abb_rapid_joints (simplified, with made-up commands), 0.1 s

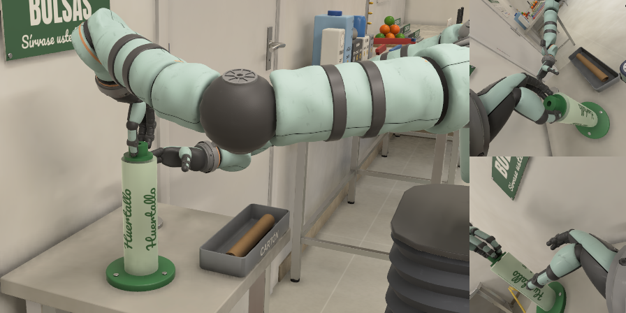R joints 72 28 -84 56 -128 -37 -47, 615 64 157, -18 98 1, 98 18 -1, 76, tips 12 -5 105, 18 83 105, 4 84 105. L joints 75 55 -48 73 134 -92 -23, 584 195 234, 0 1 -100, -17 99 1, 33, tips 12 -17 104, 18 -62 105, 3 -63 105. Torso joints 229. Base. Camera 74 1046 519, 36 -89 -29, -92 -38 2
T_ROB_R: MoveAbsJ [72.2,27.6,-84.2,55.9,-127.5,-36.5,-47.0], v10, fine, tool0;
T_ROB_R: g_MoveTo 76.1;
T_ROB_R: Set_thumb [12.5,-5.2,104.7];
T_ROB_R: Set_index [17.9,83.3,105.4];
T_ROB_R: Set_middle [3.8,83.6,105.4];
T_ROB_L: MoveAbsJ [75.4,54.9,-48.5,73.2,134.0,-92.1,-22.5], v10, fine, tool0;
T_ROB_L: g_MoveTo 33.0;
T_ROB_L: Set_thumb [12.2,-16.7,104.2];
T_ROB_L: Set_index [18.0,-62.1,105.3];
T_ROB_L: Set_middle [3.0,-62.6,104.9];
Set_torso [229.1];
Set_base [0.0,0.0,0.0];

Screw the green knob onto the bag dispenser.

T_ROB_R: MoveAbsJ [72.2,27.5,-84.3,55.7,-127.5,-36.7,-46.8], v10, fine, tool0;
T_ROB_R: g_MoveTo 76.3;
T_ROB_R: Set_thumb [12.6,-6.0,104.5];
T_ROB_R: Set_index [17.8,83.3,105.4];
T_ROB_R: Set_middle [3.8,83.8,105.4];
T_ROB_L: MoveAbsJ [73.7,62.0,-51.9,87.9,115.1,-74.0,5.1], v600, fine, tool0;
T_ROB_L: g_MoveTo 33.7;
T_ROB_L: Set_thumb [13.2,-15.7,104.2];
T_ROB_L: Set_index [17.9,-62.2,105.3];
T_ROB_L: Set_middle [3.0,-63.2,104.9];
Set_base [0.0,-0.1,0.0];
